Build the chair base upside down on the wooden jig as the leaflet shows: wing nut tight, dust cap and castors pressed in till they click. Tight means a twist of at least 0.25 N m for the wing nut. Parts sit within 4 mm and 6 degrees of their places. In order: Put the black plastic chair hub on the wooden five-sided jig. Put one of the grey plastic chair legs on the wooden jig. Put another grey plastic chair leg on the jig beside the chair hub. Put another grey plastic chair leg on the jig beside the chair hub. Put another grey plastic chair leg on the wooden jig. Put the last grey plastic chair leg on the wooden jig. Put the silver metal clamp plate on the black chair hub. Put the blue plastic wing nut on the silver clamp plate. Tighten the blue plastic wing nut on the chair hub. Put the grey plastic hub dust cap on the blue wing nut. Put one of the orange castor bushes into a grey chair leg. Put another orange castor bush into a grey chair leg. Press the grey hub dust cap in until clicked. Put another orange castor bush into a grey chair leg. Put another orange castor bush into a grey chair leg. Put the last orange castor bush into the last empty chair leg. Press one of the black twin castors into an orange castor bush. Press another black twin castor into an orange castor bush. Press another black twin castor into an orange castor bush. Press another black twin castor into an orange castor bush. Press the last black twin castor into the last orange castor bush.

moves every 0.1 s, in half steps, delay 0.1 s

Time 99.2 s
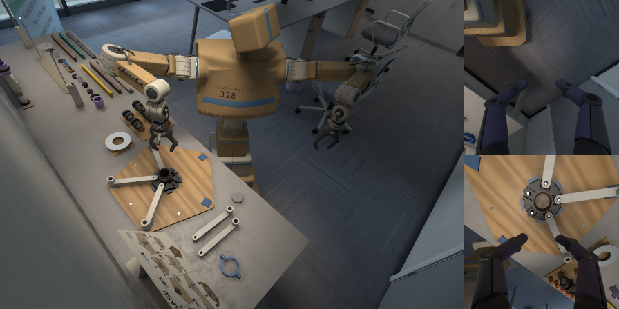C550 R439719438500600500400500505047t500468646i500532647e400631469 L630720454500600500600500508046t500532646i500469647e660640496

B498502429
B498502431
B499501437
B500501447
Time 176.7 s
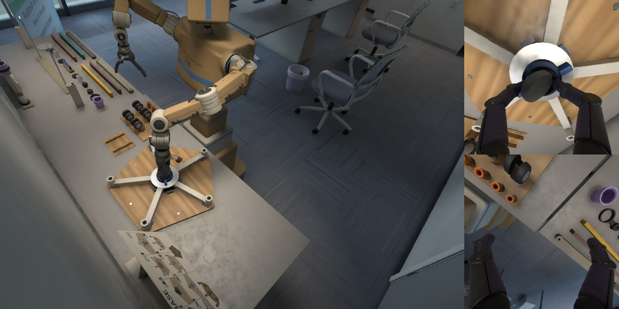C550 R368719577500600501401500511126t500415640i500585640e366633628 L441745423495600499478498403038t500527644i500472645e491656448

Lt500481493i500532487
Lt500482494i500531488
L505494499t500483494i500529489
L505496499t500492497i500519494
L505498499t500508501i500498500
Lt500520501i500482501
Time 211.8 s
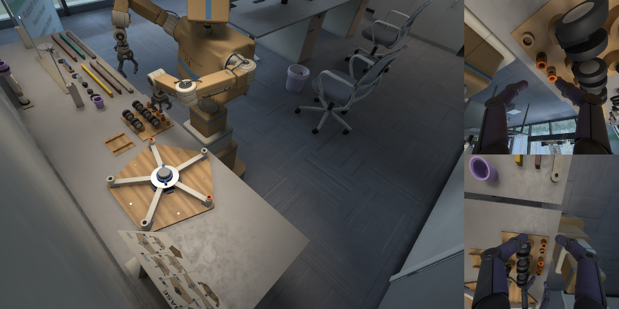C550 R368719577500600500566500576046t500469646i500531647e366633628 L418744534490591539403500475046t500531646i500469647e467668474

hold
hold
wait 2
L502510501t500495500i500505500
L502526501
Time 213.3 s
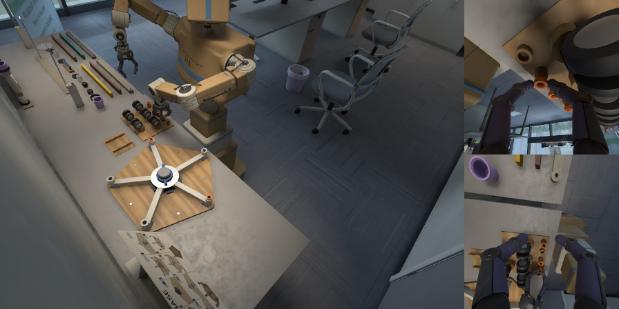C550 R368719577500600500566500576046t500469646i500531647e366633628 L418756533490591539403500475021t500517647i500480647e467675475

Lt500492496i500513495
L503494502
L503476502t500493498i500511497
L505458499t500494498i500509497
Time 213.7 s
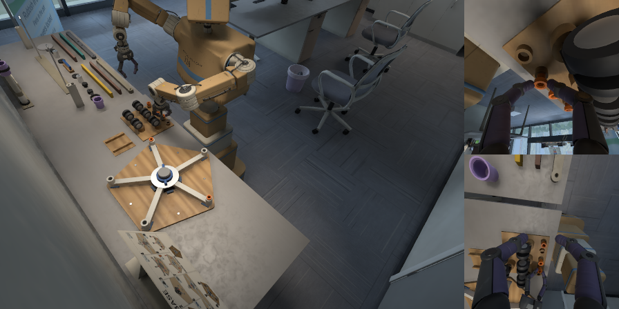C550 R368719577500600500566500576046t500469646i500531647e366633628 L418756533490591539403500475019t500517646i500481646e467675475

L514442488t500495498i500508497
L527434474
L550440451i500507498
L571452431
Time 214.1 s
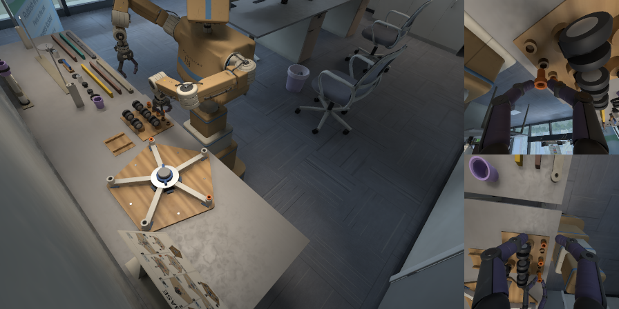C550 R368719577500600500565500576046t500469646i500531647e366633628 L421745531490592539403500475019t500517646i500481646e469669470

L586466418t500495499
L589476413e582480423
L590484411t500496499i500507498
L590488414
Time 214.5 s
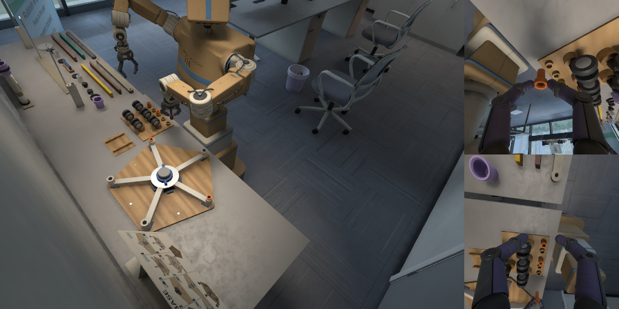C550 R368719577500600500565500576046t500469646i500531647e366633628 L435738516489591539403499475020t500517646i500481646e486664452

L591492412
L592494411i500506498
L591496412
L589498413
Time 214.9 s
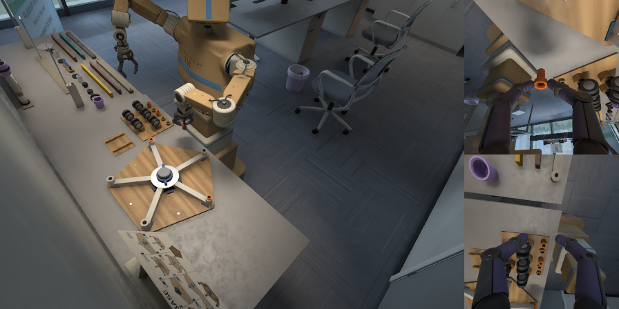C550 R368719577500600500566500576046t500469646i500531647e366633628 L454736497489591539403499475020t500517646i500481646e510662440

L587502416
L586504418
L571506431
L559508444e552492503
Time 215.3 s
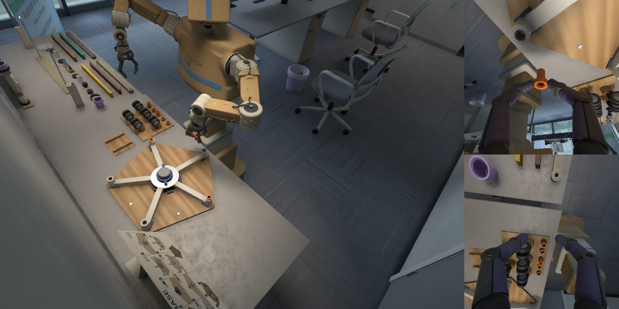C550 R368719577500600500566500576046t500469646i500531647e366633628 L476736475489591540403499475020t500517646i500480646e535661437

L541512462
L526514476
L513508489
L505500499498500499500
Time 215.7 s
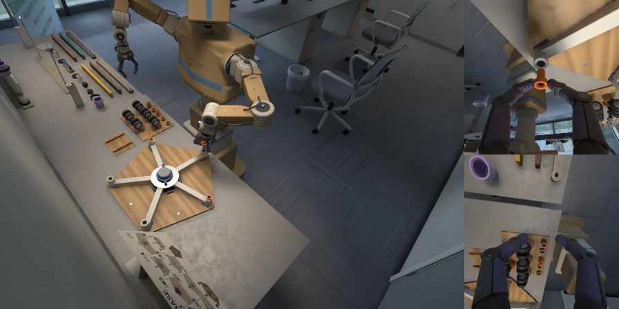C550 R368719577500600500566500576046t500469646i500531647e366633628 L485739466490591540403500475020t500517646i500480646e544661439

L501498503
hold
hold
hold
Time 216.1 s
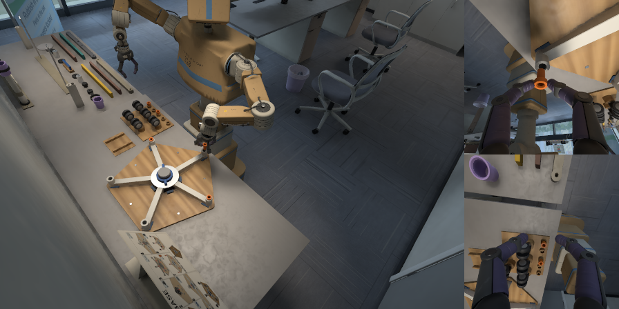C550 R368719577500600500565500576046t500469646i500531647e366633628 L485739465490592539403500475020t500517646i500480646e544661439

hold
L499498502
hold
L501498503
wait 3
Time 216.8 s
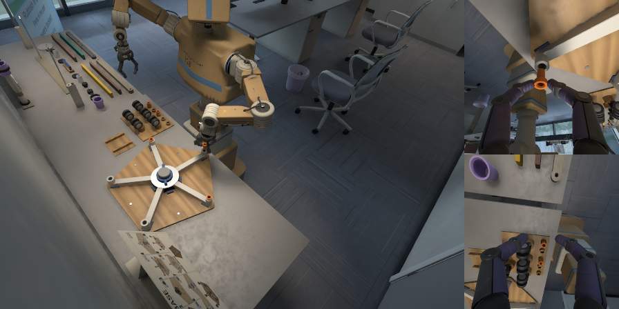C550 R368719577500600500566500576046t500469646i500531647e366633628 L485739465490592539403500475020t500517646i500480646e544661439

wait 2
L497500501499500497500
L496504500501502494500
L498508499
L500512500
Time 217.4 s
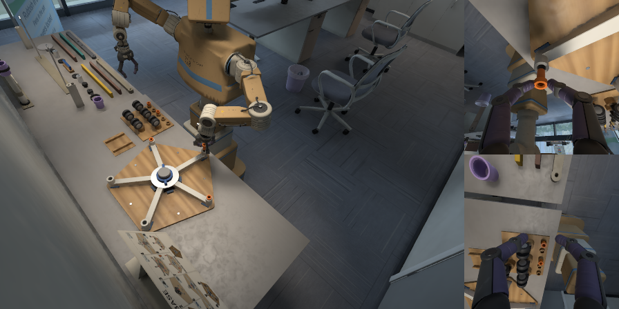C550 R368719577500600500566500576046t500469646i500531647e366633628 L484740465493591540403503476020t500517646i500480646e541661438

L501516503
L502520504
L502522501
L500522500
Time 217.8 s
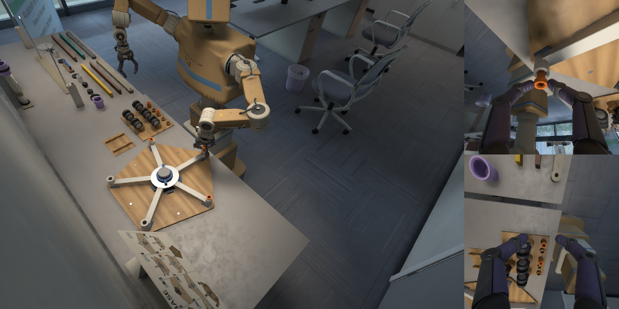C550 R368719577500600500566500576046t500469646i500531647e366633628 L485744465493591540403503476020t500517646i500480646e540663438

L502520501
L502512501
L501506503
hold
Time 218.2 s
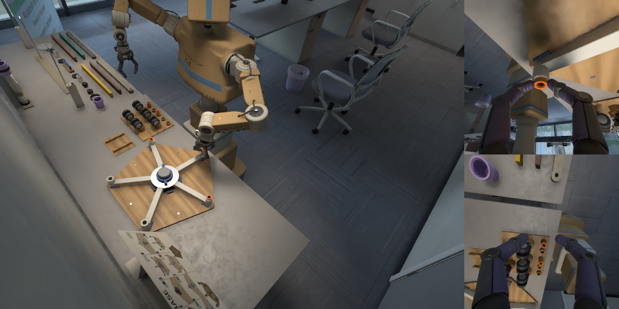C550 R368719577500600500566500576046t500469646i500531647e366633628 L484749465493591540403503476020t500517646i500480646e539665438

hold
L502498501t500497499i500505499
Lt500499500i500502500
Lt500501500i500499500
Lt500503500i500497500
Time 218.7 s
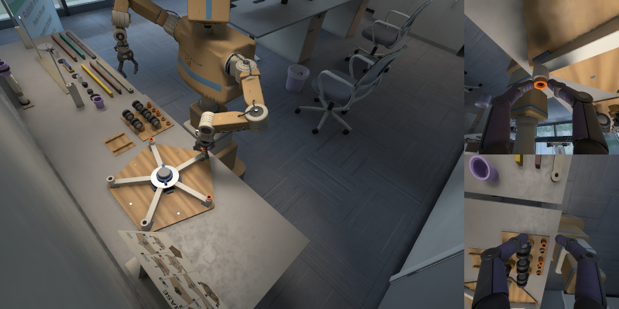C550 R368719577500600500566500576046t500469646i500531647e366633628 L484749465493591540403503476021t500517646i500480646e539665438

Lt500505500i500495500
Lt500515500i500488500
Lt500515500i500492500
L501490503t500508500i500495500
L500470504t500505500i500495500
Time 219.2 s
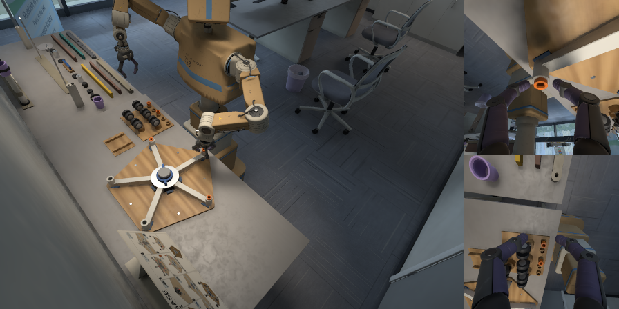C550 R368719577500600500566500576046t500469646i500531647e366633628 L484749465493591540403503476043t500530646i500471647e539665438

L491454515497500501500t500502500i500496500
L467450543494500499500
L444456571491500499500
L426468591488500497500e392482499
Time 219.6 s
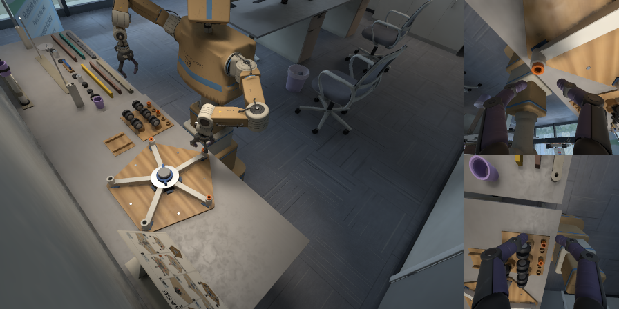C550 R368719577500600500566500576046t500469646i500531647e366633628 L481741469493592537403502476051t500534646i500467647e537662438

L419482601488500497500e361470506
L418490603487500499500e350476525
L421496602487500499500e350484546
L433502586488498500500
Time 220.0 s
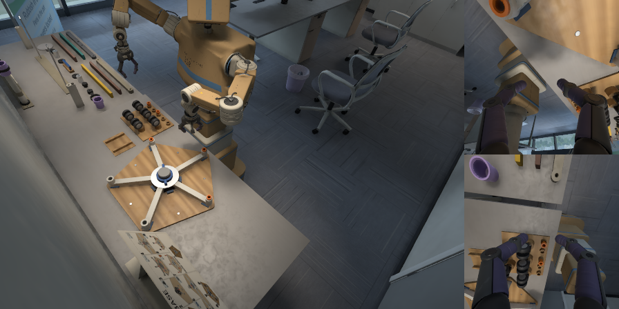C550 R368719577500600500566500576046t500469646i500531647e366633628 L463737490495596527403501476052t500535646i500466646e509657440

L448508569491498499500e401492553
L464514549495500501500e433490539
L481514528e465496524
L494508510499500502500e487506511
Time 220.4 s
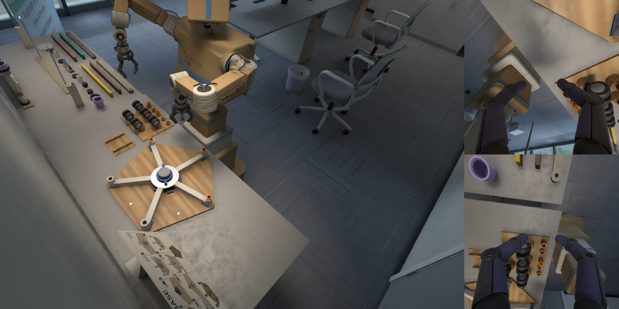C550 R367719577500600500566500576046t500469646i500531647e366633628 L451739506496598520403501475052t500535646i500466646e486655452

Le496504500
hold
hold
hold
